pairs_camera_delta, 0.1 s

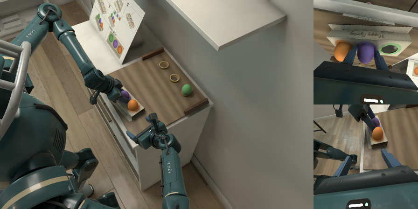R -72 89 987, -55 -23 80, 75 -55 36, 88. L -148 -39 1117, 43 29 85, -45 -75 48, 51. Base. Camera 984, 2 -54 -84

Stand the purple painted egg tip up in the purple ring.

R: position x=+0 y=+0 z=+0 | L: position x=+0 y=+0 z=+0 rotation rx=-0.1 ry=+0.0 rz=+0.1 grip=+4
